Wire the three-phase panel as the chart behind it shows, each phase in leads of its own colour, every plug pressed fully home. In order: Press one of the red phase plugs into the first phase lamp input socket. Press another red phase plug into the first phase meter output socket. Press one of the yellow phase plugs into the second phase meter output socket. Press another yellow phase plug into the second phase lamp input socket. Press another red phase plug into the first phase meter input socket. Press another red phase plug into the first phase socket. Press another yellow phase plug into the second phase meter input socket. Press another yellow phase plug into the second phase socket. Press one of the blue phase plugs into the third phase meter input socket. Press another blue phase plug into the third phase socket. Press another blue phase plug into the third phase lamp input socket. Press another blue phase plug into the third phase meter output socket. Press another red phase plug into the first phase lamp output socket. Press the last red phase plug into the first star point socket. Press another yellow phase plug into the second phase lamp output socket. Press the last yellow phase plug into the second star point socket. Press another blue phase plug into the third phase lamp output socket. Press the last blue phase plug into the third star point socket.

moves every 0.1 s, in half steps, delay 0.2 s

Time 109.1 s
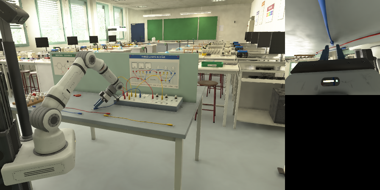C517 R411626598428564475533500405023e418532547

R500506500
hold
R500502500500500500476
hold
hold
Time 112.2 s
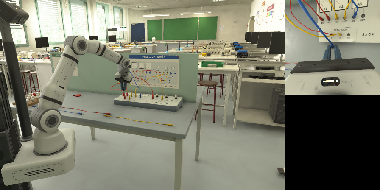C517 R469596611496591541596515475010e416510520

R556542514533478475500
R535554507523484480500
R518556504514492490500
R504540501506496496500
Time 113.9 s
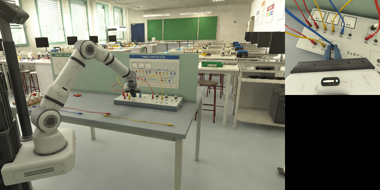C517 R483611615504576565600499496010e425516522

R500510500
R500510500
R500510500
R500512500
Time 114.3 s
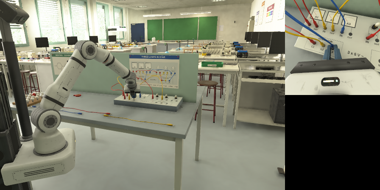C517 R483612615504576565600499496010e426516522

R500514500
R500518500
R500518500
R500516500
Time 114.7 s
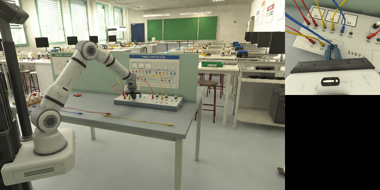C517 R483614615504575566600499496010e426517523

R500520500
R500522500
R500524500
hold
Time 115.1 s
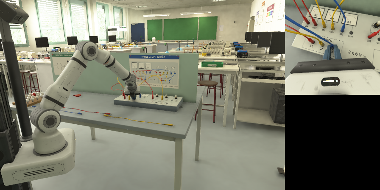C517 R483616615504575566600498496010e427518524

hold
R500512500
R501506498496500501514
R501504498
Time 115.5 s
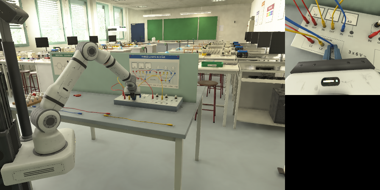C517 R483616615504575566600498496010e427518524

hold
hold
R497496495
R497490472
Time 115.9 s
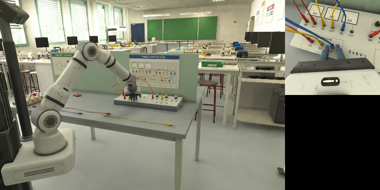C517 R483616615504576565600498496024e427518524

R492482441
R481476414497498497500
R467478407490494493500
R440486424477484486500
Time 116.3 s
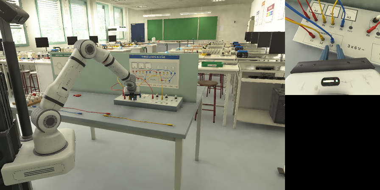C517 R482613605504576565600498496024e424512517

R417494446464476480500
R402500464457472476500
R399502474458472474500
R400504476458474474500
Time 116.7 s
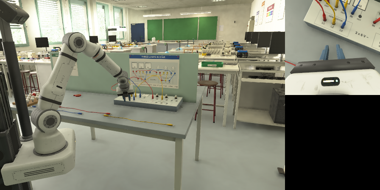C517 R467612592507587548598486512024e412504510

R400504478457474476500
R400502478457472476500
R402500479457472476500
R404500478458472474500
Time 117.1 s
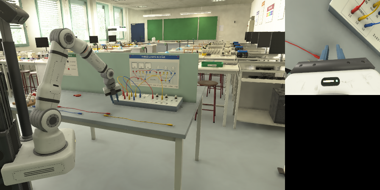C517 R446612587517596524590475535024e399500509

R406500478458474474500
R406500478458474474500
R404498480457472476500
R404498480457472476500
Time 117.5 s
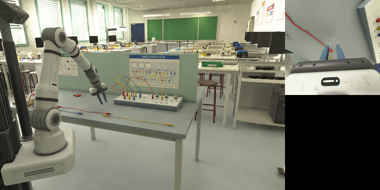C517 R427612583533595501576473559024e389500511

R404496480459474476500
R405498482459474476500
R407502483457474476500
R411514482457474476500
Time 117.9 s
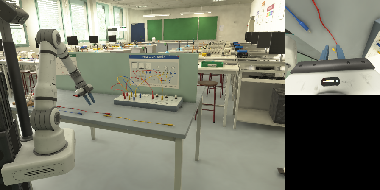C517 R408611579551585483559481579024e379502518

R419526484461474477500
R445542489468478481500
R473548493475484486500
R492538498485494493500
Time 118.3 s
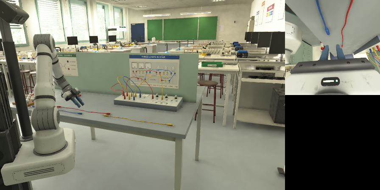C517 R392616576568569473541495591024e367509529

R498518499494498498500
hold
hold
R500502500
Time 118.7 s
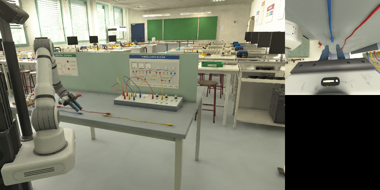C517 R391621575571564471538500592024e365513534

hold
R500500500
hold
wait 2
R501508503
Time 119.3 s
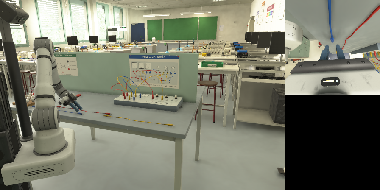C517 R391621575571564471539500592024e365513534

R501516503
R501524503
R500524500
R500520500
R500512500
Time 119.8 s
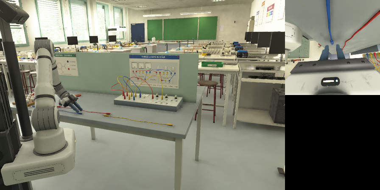C517 R391625576571564471539500592024e364515537

R500506500
hold
hold
R500500500500500500476
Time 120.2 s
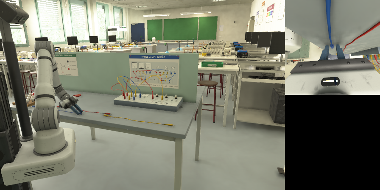C517 R391627576571564471539500592024e364516538

hold
hold
hold
hold
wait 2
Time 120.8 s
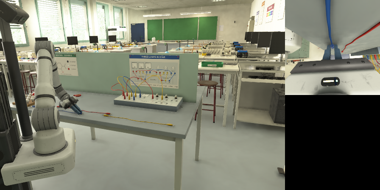C517 R391627576571564471538500592011e364516538

hold
R502468501508506502500
R506438500515512505500
R529416501523518507500
R556416501527522509500
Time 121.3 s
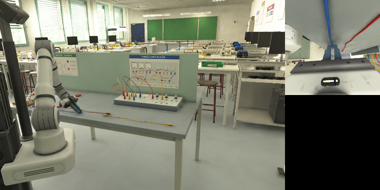C517 R391621576568567471542496591010e366512533

R589432505530524510500
R608452505533526509500
R618470506531526508500
R619476509531526508500
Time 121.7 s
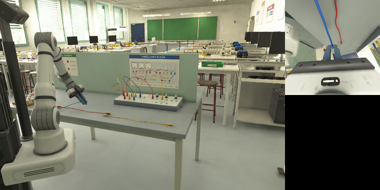C517 R407607577559577476557482580010e377503520

R622478508533526509500
R622478508533526509500
R622478508533526509500
R620478511533524509500
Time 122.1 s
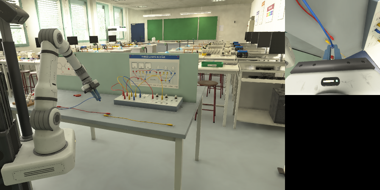C517 R431603578549585483572470562010e387500513

R620480511533524509500
R623480510533526509500
R625484511533526509500
R625488511533526509500
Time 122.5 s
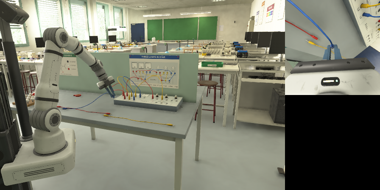C517 R456598580541591495584464540010e396500510

R625492511533526509500
R625496511533526509500
R627498511533526509500
R627500511533526509500
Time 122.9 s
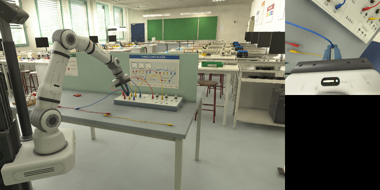C517 R481596582535593509592464516010e407503511

R627500511535526509500
R627500511535526509500
R627500511533526509500
R627500511532526510500
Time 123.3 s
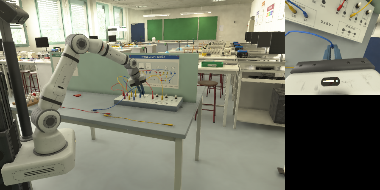C517 R507596584532591525595470490010e422510513

R625500515532526510500
R625502521533526509500
R619510540533526509500
R609518560533526509500
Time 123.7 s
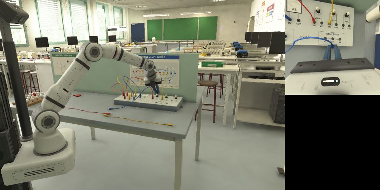C517 R533596587531587539593481467010e439521516

R588530579533524509500
R564540582531522508500
R540550565522516505500
R521552540512508502500
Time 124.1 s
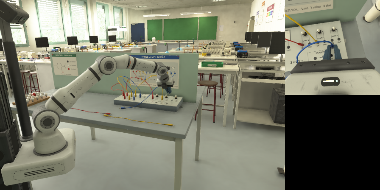C517 R551601601533579551586497449010e453541522

R506538521
R499518508
hold
R497502501
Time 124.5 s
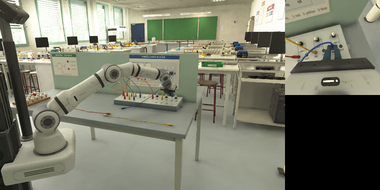C517 R554609606535576554584500446010e456549525

hold
hold
hold
R500502500
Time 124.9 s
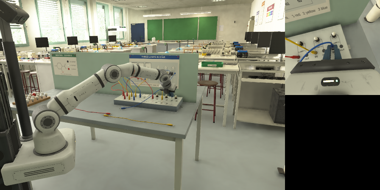C517 R554609606535576554584500446010e456549525

R500506500
R500510500
R500512500
R500510500
R500510500
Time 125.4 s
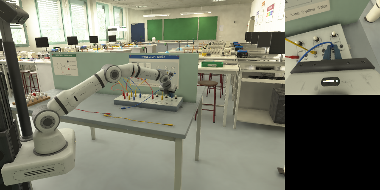C517 R554611606535576554584500446010e456549526

R498510499
R498510499
R498512499
R498514499
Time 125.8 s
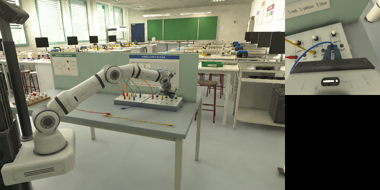C517 R554613606535576555584500446010e456550526

R498516499
R498518499
R498518499
R498520499
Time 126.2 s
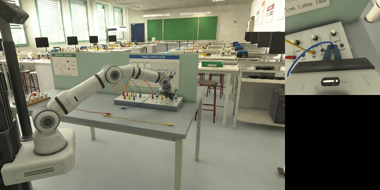C517 R554614606535576555584500446010e457550526

R498522499
R498524499
R498524499
R498520499
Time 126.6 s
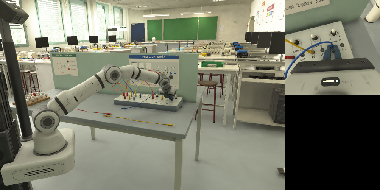C517 R554616606536575555584500446010e457551526

hold
hold
R498512499
R498504499497500503513
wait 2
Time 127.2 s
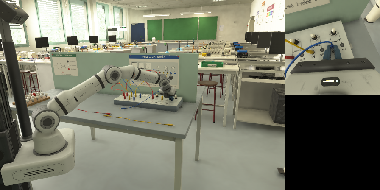C517 R554616606536575555584500446010e457550526

R500498500
R497492495
R487474481
R472452462499502502500
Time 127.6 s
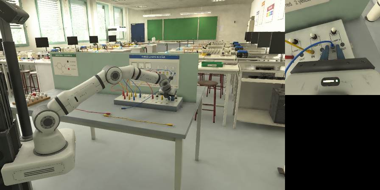C517 R554616606535576554584500446023e457550526

R451438451494508513500
R434442451490516526500
R420454462484522537500
R411466471481526544500
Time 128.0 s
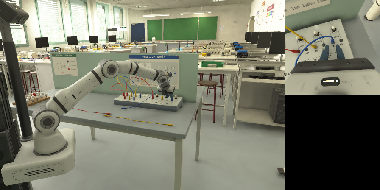C517 R547607599533579552582503443023e450536521

R404476484480530548500
R399486493480530550500
R396492496480530550500
R395496500480528550500
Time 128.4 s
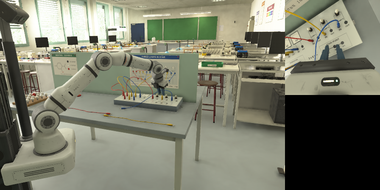C517 R529601593515592537567518428023e444530521

R394500502480528548500
R394506504480528548500
R394512502480530550500
R396516502480530550500
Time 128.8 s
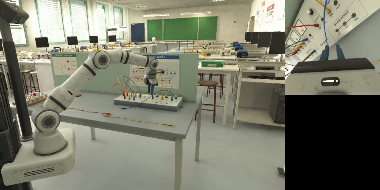C517 R508600593490597524543526413023e441529524

R398522505480530550500
R399526505480528548500
R399530505480528548500
R404534505480530550500
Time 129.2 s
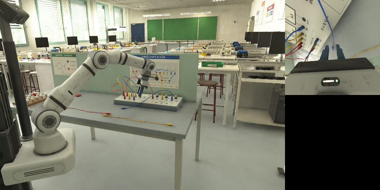C517 R488603594462591516515523404023e440530527

R410542505480530550500
R421552504482528549500
R444558505485524541500
R467556504488520532500
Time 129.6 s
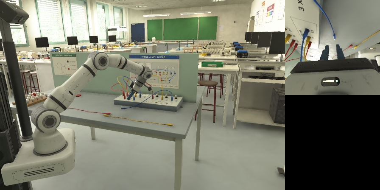C517 R469611595437576514490510401023e441533530

R487538502492512518500
R496520499
hold
R500502500
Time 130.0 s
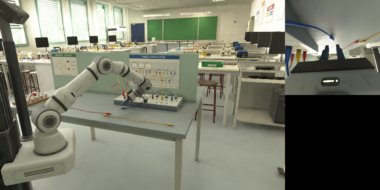C517 R463621595425564517477499403023e444539532

hold
hold
hold
R498510499502500501500
R498520499
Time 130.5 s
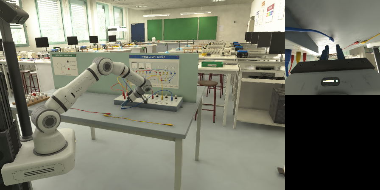C517 R463621595425564517477499403023e444539532

R498526499502498501500
R500526500
R498520499
R500514500
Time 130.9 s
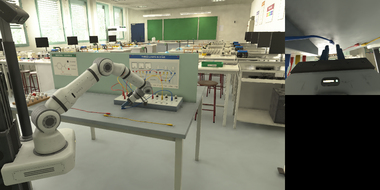C517 R463625595425564517478500402023e445542533

hold
R500502500
hold
R500502500501500498476
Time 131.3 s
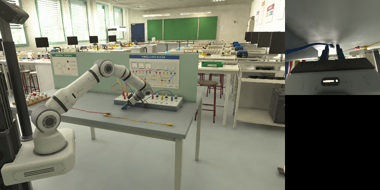C517 R463627595425564517478500402023e446542534

hold
hold
R500502500
hold
hold
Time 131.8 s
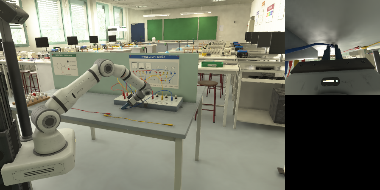C517 R463627595425564517478501402011e446542533

hold
hold
R502478501507492490500
R504456501516480478500
R506440500522472471500
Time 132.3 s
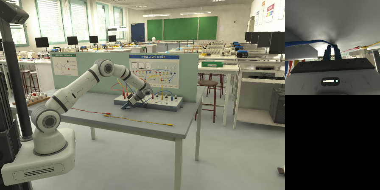C517 R463626595426565517480502402010e445541533

R510442501522470469500
R520446502523470467500
R524446504526468466500
R530450505526468466500
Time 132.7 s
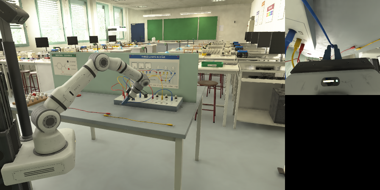C517 R465615595438577514502520402010e438531530

R535454507523470467500
R543458510523470467500
R547460511525468468500
R551464512526468466500
